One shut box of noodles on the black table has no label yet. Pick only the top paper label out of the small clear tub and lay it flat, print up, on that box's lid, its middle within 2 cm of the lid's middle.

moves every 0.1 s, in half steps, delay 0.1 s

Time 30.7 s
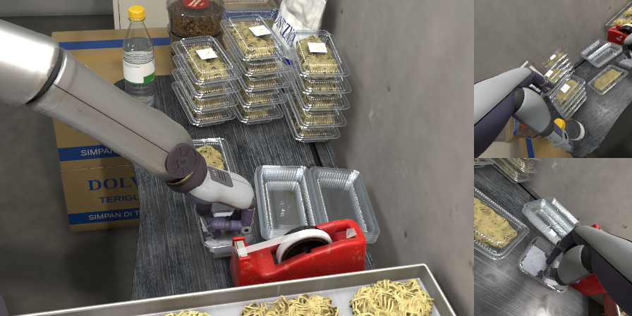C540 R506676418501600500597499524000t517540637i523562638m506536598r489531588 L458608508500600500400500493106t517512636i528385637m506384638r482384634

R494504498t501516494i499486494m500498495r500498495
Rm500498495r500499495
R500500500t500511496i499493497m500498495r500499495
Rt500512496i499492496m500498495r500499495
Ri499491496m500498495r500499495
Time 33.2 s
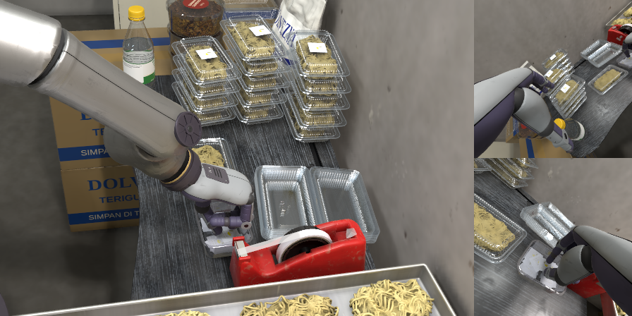C540 R507674419507600502597492523000t518539637i524565638m505536597r489530588 L458608508500600500400500493106t517512636i528385637m506384638r482384634

R511508506
R506508502
R503506499
R500504500
hold
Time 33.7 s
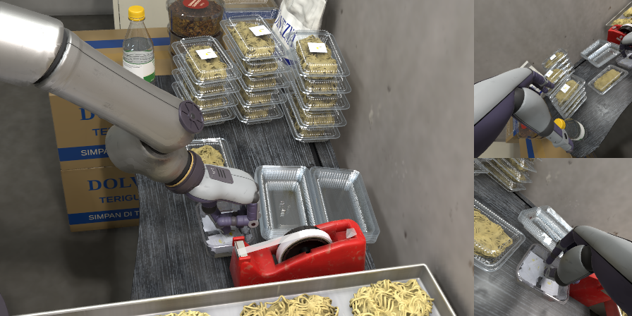C540 R510675421513599503596486523000t518539637i524563638m506536598r489530588 L458608508500600500400500493106t517512636i528385637m505384638r482384634

R496504501
R494504500t498498500
R492504499
R492502497t497497500
hold
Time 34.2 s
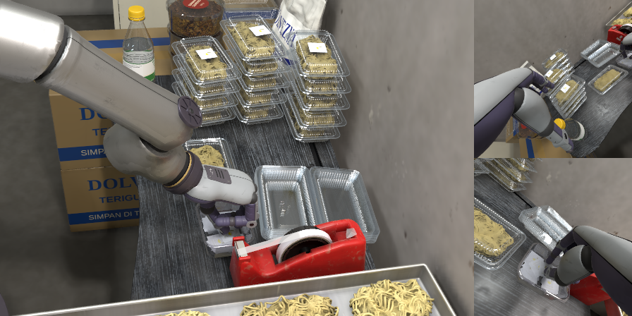C540 R509675421513599503596486523000t518540636i524564638m506536598r489530588 L458608508500600500400500493106t517512636i528385637m506384638r482384634

R498502499501500498500t497497501
Rt497497501
R500502500500500500500
hold
hold
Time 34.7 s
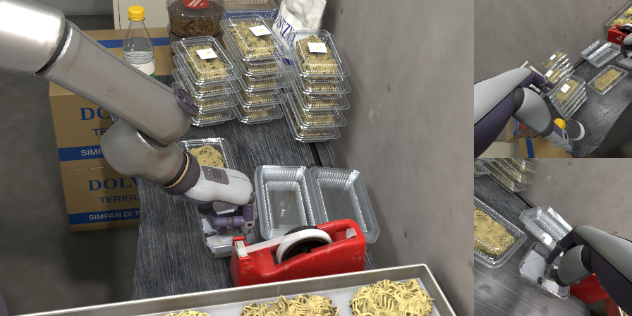C540 R508676421513599504596486523000t517538637i524564638m505536598r489530588 L458608508500600500400500493106t517512636i528385637m505384638r482384634

hold
Rt498499500
hold
hold
hold
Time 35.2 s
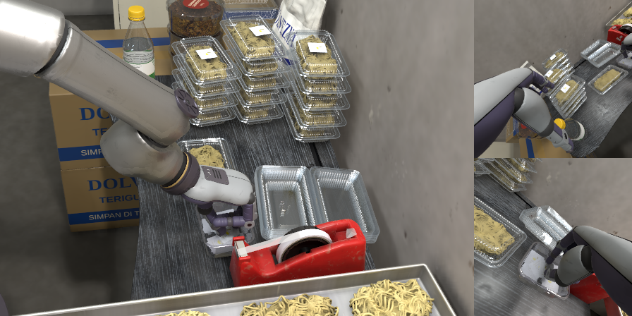C540 R508675420513599503596486523000t517538637i524564638m505536598r489530588 L458608508500600500400500493106t517512636i528385637m505384638r482384634

R500502500
hold
hold
Rt498500500
hold
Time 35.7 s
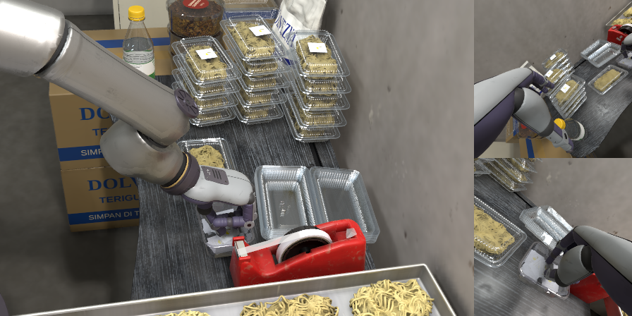C540 R508676420513599503596486523000t517538637i524564638m505536598r489530588 L458608508500600500400500493106t517512636i528385637m506384638r482384634

hold
hold
hold
hold
R500502500500502500500
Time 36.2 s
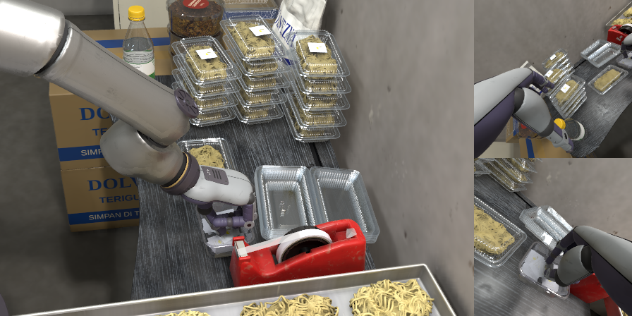C540 R508676420513599503596486523000t517538637i524564638m506536598r489530588 L458608508500600500400500493106t517512636i528385637m506384638r482384634

R498502499500504500500
R496502501500506500500
R496500501500508500500
R496500499501508498500
R498500499499508497500
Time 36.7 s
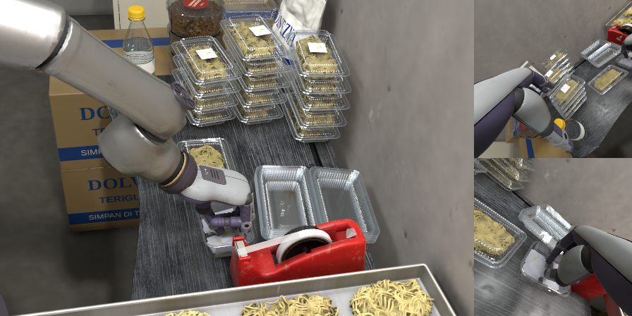C540 R507676420513599503597487519000t517538637i524564638m506537598r489530588 L458608508500600500400500493106t517512636i528385637m506384638r482384634

R499498502
R500496500
R500492500t499500500
R498490499t499497500i500503500
R498486495501498504500t500495500i501505500
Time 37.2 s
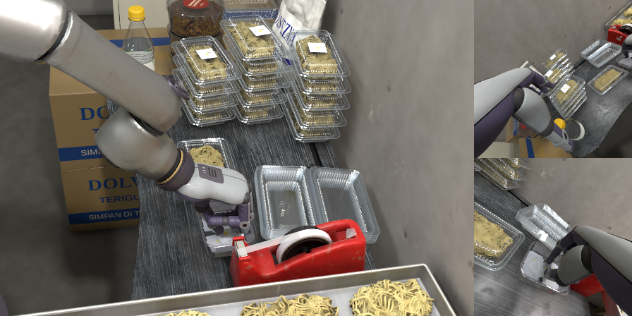C540 R507675420514599502598486516000t517538637i524564638m505537598r489530588 L458608508500600500400500493106t517512636i528385637m506384638r482384634

R495484490500496506500
R492488487497494509500
R487494489497490514500
R492492487499488515500
R495490485500490511500
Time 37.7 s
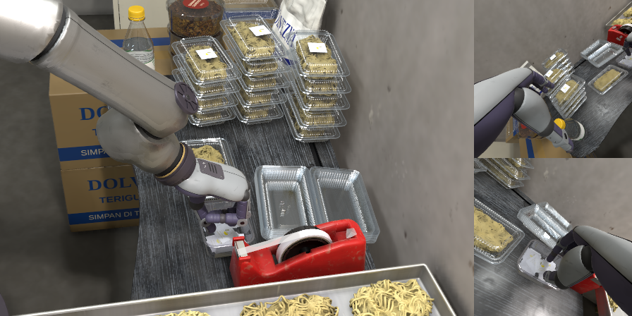C540 R505672418508600501598492519003t516533637i524569638m505537598r489530588 L458608508500600500400500493106t517512636i528385637m506384638r482384634

R493494483499492508500
hold
R497498497501498503500
hold
hold
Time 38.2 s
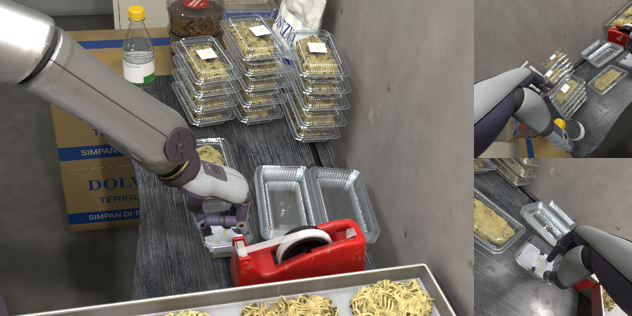C540 R504670415501600500596499526003t517533637i524569638m506537598r489530588 L458608508500600500400500493106t517512636i528385637m505384638r482384634

hold
hold
R506504506
R514508514498500499500
R517516517
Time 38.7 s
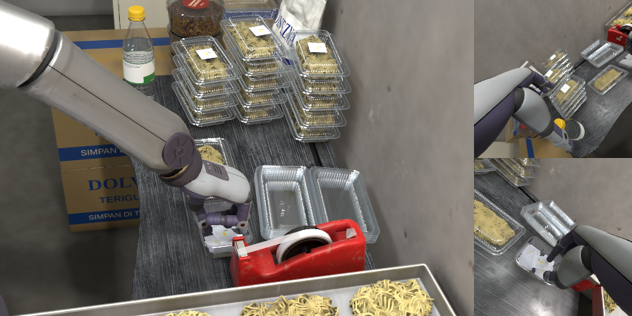C540 R505671416501600500597499526003t517533637i524569638m505537598r489530588 L458608508500600500400500493106t517512636i528385637m505384638r482384634

R517522517498500499500
R512522508
R505518504
R502514501
R500510500
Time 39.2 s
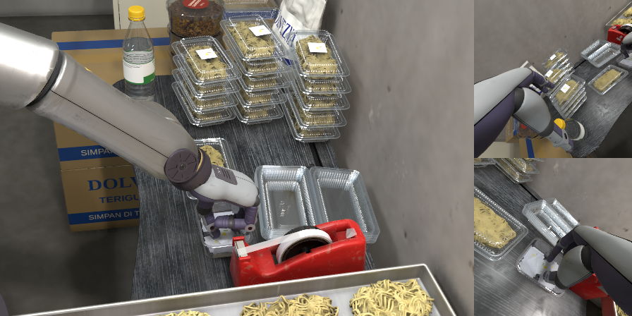C540 R508676418501600499596500526003t517533637i524569638m505537598r489530588 L458608508500600500400500493106t517512636i528385637m506384638r482384634

hold
hold
hold
hold
hold
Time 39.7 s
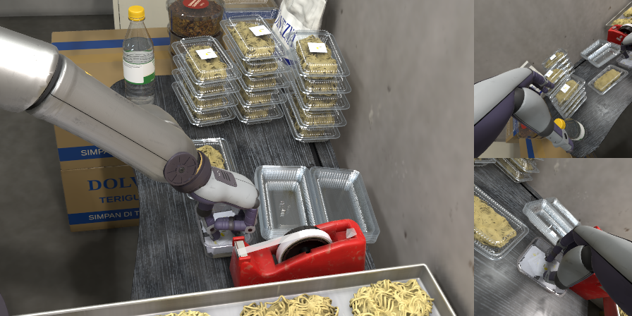C540 R508676418501600499596499526003t516533637i524568638m506537598r489530588 L458608508500600500400500493106t517512636i528385637m505384638r482384634

Ri500501501
hold
hold
hold
hold
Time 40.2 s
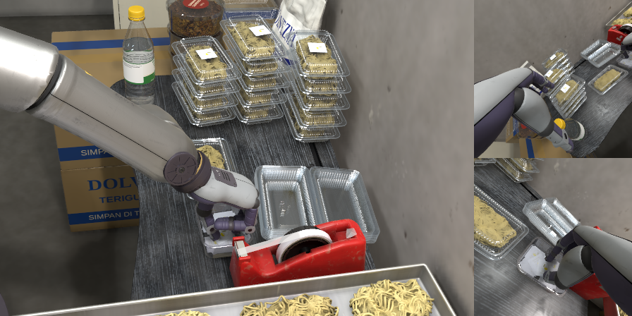C540 R508676418501600499596499526004t516533637i524569639m506537598r489530588 L458608508500600500400500493106t517512636i528385637m506384638r482384634

hold
Ri500500499
Rt500501500i500497499
Rt500505499i499493498m500499498r500500499
R498502499t500506498i499493498m500498495r500499495
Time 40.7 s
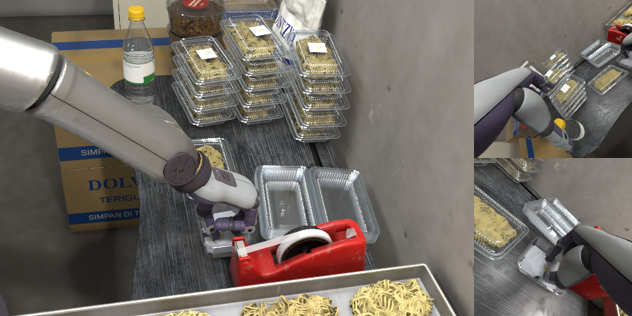C540 R508676418501600499596499526003t516533637i524568638m506537598r489530588 L458608508500600500400500493106t517512636i528385637m505384638r482384634

Rm500498495
Rm500498495r500499495
Ri500498500m500498495r500499495
Rt501503500m500498495r500499495
Rm500498495r500499495
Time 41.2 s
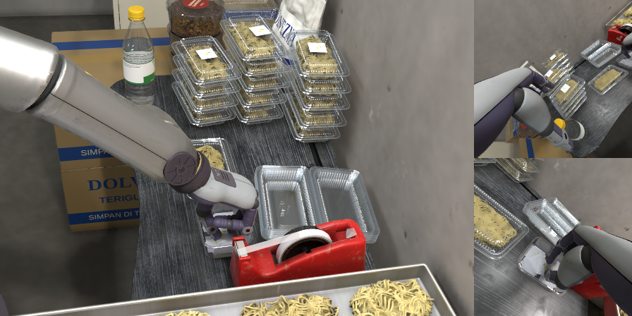C540 R508676418501600499596499526000t516537636i524564637m506534591r489529580 L458608508500600500400500493106t517512636i528385637m506384638r482384634

Rm500499495r500500496
hold
hold
hold
R498500499
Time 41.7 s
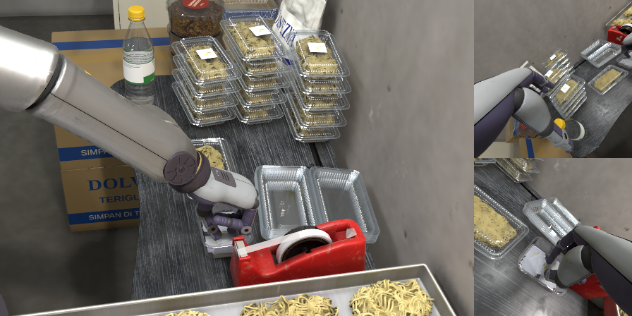C540 R508676418501600499596499526000t517537636i524564637m506533586r489529576 L458608508500600500400500493106t517512636i528385637m506384638r482384634

R498498499
R500496500
R502494501
R502492501
R500490500m500500499
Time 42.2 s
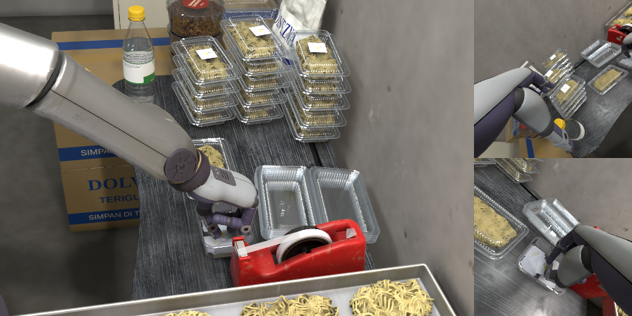C540 R507676418501600499596499526000t517537636i524563637m506533586r489529576 L458608508500600500400500493106t517512636i528385637m506384638r482384634

R500492500
Rt500503499i500498499
hold
hold
hold
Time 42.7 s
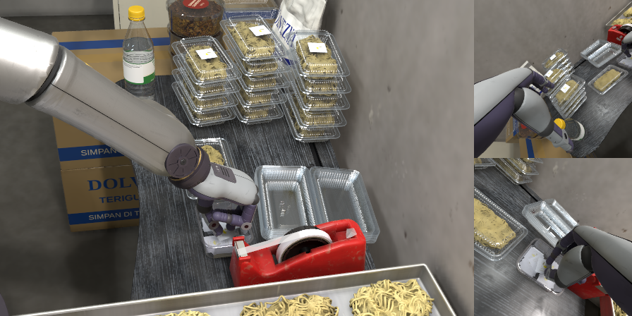C540 R507674418501600499596499526000t517540635i523561636m506533586r489529576 L458608508500600500400500493106t517512636i528385637m505384638r482384634

Ri500499500
R502500501t499496502i500505502m500504513r500502513
R503498503501502496500t499499501i500502501m500503511r500501511
R504500506504504495500t499498501i500504501m500503510r500502510
R506500506503504497500t500502500i500499500r500501503
R505504504503502497500t499500500i500501501m500501503
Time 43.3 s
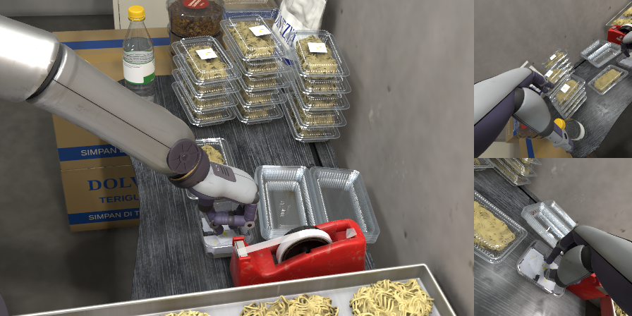C540 R508674419503600500597497525000t517538637i524564637m505536596r489530587 L458608508500600500400500493106t517512636i528385637m505384638r482384634

R504506501t500503500i500499500m500500501
R501510498t499500500i500500501m500500502
R500508500
R499506502
R498504499
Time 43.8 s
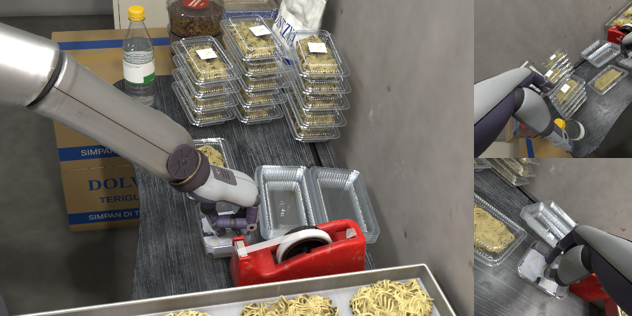C540 R509676420504600501597495524000t517538637i524564639m506536598r489531588 L458608508500600500400500493106t517512636i528385637m506384638r482384634

hold
R496504499t499501500i500500499
R494504498
R494504498
R496502499
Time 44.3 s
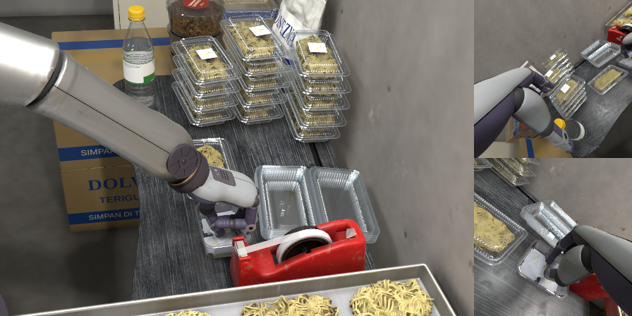C540 R509676419504600502597495524000t517538637i524564638m506536598r489531588 L458608508500600500400500493106t517512636i528385637m505384638r482384634

R498500499t498501500
R498496499i500501500
R500492500
R503490499497500501500t499496499i500505500
R502490494499500504500t500495499i501505500
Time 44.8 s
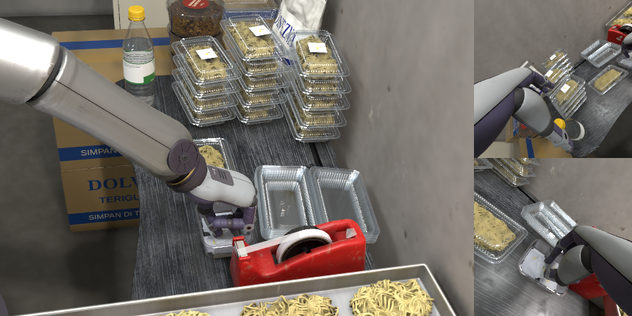C540 R508675419504600502597495524000t517537637i524564638m506536598r489531588 L458608508500600500400500493106t517512636i528385637m505384638r482384634

R501492492500500506500
R501498490t500498500
R500502494499500504500
hold
hold
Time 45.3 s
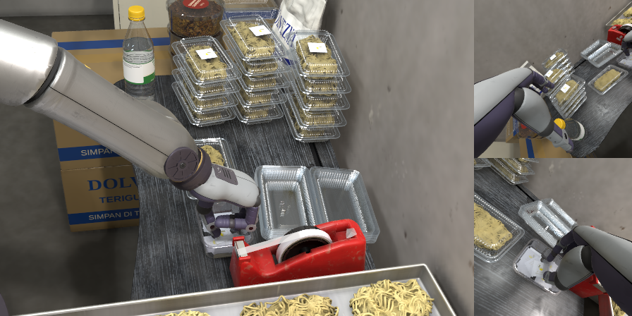C540 R508674417501600500597499524004t516533637i524569638m505536599r489531588 L458608508500600500400500493106t517512636i528385637m506384638r482384634

hold
R498508499
R496514499
R496514499
R500508500
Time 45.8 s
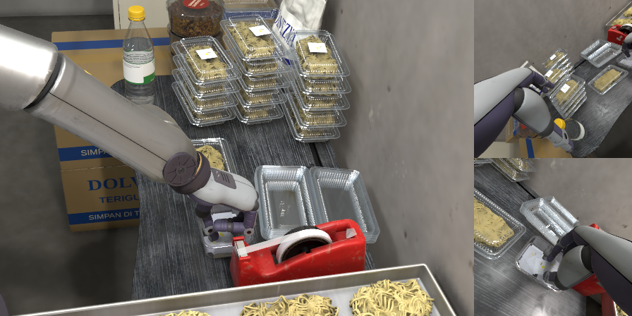C540 R507676417500600500597500524004t516533637i524569638m505536599r489531588 L458608508500600500400500493106t517512636i528385637m505384638r482384634

R500504500
hold
hold
hold
Ri500500501
hold
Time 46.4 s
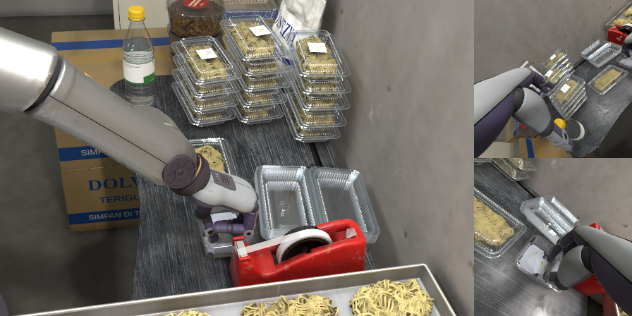C540 R507676417500600500597500524004t516533637i524569638m506536599r489531588 L458608508500600500400500493106t517512636i528385637m505384638r482384634

hold
Ri500501500
Ri500498500
hold
Rt500505499i499493498m500499497r500499498
R500504500m500498495r500498495
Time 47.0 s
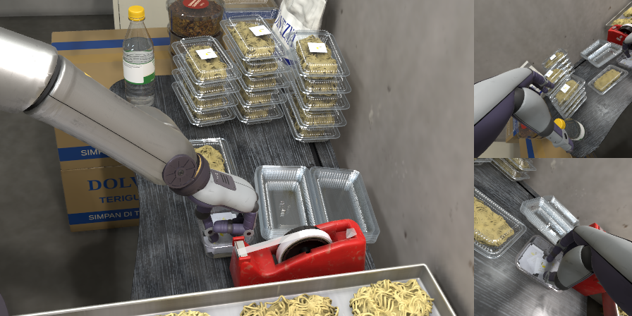C540 R507676417500600500597500524003t516533637i524569639m505536599r489531588 L458608508500600500400500493106t517512636i528385637m506384638r482384634

Rt501505499i500495498m500498495
Rm500498495r500499495
Rm500498495r500499495
Rm500498495r500499495
Rm500499495r500500496
